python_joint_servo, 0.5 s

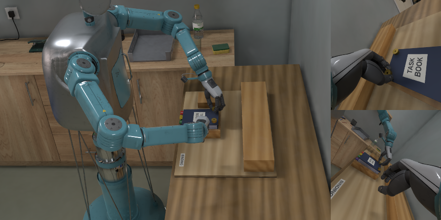R joints 64 60 -77 85 135 -52 -81, 475 -233 1001, 7 34 -94, 19 92 34, 21, tips 15 29 125, 24 64 126, 6 65 125. L joints 75 28 -97 91 50 -44 39, 507 41 934, 0 0 -100, -76 65 0, 14, tips 16 -32 124, 24 -60 125, 6 -62 124. Torso joints 401. Base. Camera 599 -1634 2138, -15 80 -58, 99 11 -10
right.servo_j([1.118, 1.039, -1.336, 1.476, 2.357, -0.908, -1.419])
right.gripper.move(0.021)
right.move_thumb(0.015, 0.029, 0.125)
right.move_index(0.024, 0.064, 0.126)
right.move_middle(0.006, 0.065, 0.125)
left.servo_j([1.307, 0.481, -1.686, 1.592, 0.870, -0.766, 0.676])
left.gripper.move(0.014)
left.move_thumb(0.016, -0.032, 0.124)
left.move_index(0.024, -0.060, 0.125)
left.move_middle(0.006, -0.062, 0.124)
torso.move(0.401)
base.move(0.000, 0.000, 0.000)

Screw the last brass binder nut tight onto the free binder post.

right.servo_j([1.118, 1.038, -1.336, 1.474, 2.358, -0.910, -1.420])
right.move_thumb(0.014, 0.029, 0.125)
left.servo_j([1.235, 0.439, -1.613, 1.630, 0.639, -0.991, 1.043])
left.gripper.move(0.017)
left.move_thumb(0.016, -0.030, 0.125)
left.move_index(0.024, -0.062, 0.125)
left.move_middle(0.006, -0.063, 0.125)
